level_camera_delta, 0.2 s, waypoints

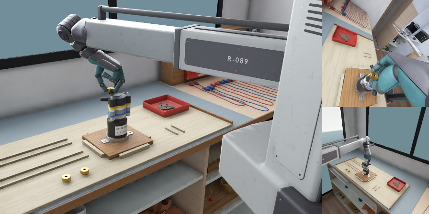R -157 373 1064, 1 100 0, 99 -1 15, 17, tips 15 32 121, 24 63 122, 6 64 123, -8 29 64, -17 31 56. Base. Camera 572, 1 38 92, 100 -3 0

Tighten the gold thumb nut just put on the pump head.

R500497501500500500485t502511497i499495499m500493498r500500499l501500501 B500500500
